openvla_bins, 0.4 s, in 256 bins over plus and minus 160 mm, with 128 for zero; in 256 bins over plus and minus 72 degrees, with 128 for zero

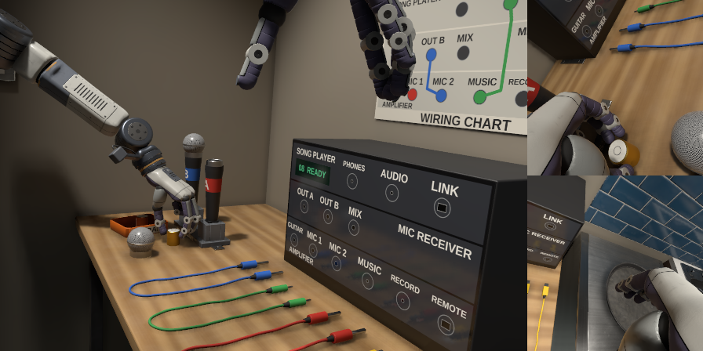R 46 -80 378, -6 98 17, 100 6 5, 96, tips 15 -12 123, 21 106 124, 4 106 125, -13 107 122, -28 104 102. L -197 120 990, -6 98 17, -98 -9 19, 32, tips 15 -24 124, 24 -70 125, 7 -71 125, -10 -40 66, -21 -40 59. Camera 334, 6 -98 -17

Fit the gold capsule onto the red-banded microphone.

128 128 128 128 128 128 255 128 128 128 128 128 128 128 128 128 128 128 128 128 128 128 128 129 128 128 128 128 47 128 120 127 128 132 128 128 131 127 128 127 127 128 129 128
